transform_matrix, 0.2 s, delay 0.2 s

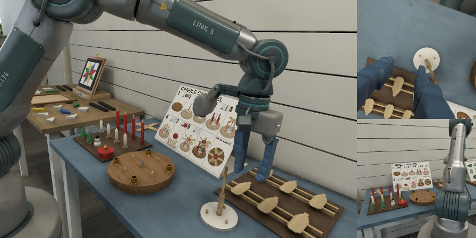R 343 -503 186, 0 0 -100, 27 96 0, 40. Base. Camera -133 -573 442, 84 44 -31, 48 -87 7
matrix: -0.964 0.268 0.004 0.343 0.268 0.964 0.001 -0.503 -0.004 0.002 -1.000 0.186; gripper: 0.040
base: 0.000 0.000 0.000

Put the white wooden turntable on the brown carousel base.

matrix: -0.964 0.267 0.004 0.370 0.267 0.964 0.000 -0.460 -0.003 0.001 -1.000 0.186
